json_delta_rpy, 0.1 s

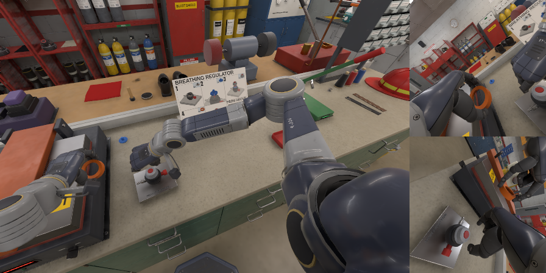R 492 49 134, 38 1 -92, 0 100 1, 33, tips 15 13 125, 15 80 125, 6 43 74, -10 40 66, -21 39 60. L 483 197 221, 40 -7 -91, -91 10 -41, 53, tips 15 -11 124, 24 -79 126, 6 -79 126, -10 -43 56, -22 -42 51. Base. Head -22 47. Camera 108 -29 654, 63 -26 -73, -38 -93 0

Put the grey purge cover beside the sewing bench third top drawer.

{"right": {"position": {"x": 0.0, "y": -0.2, "z": -2.8}}, "left": {"grip": 0.39}}
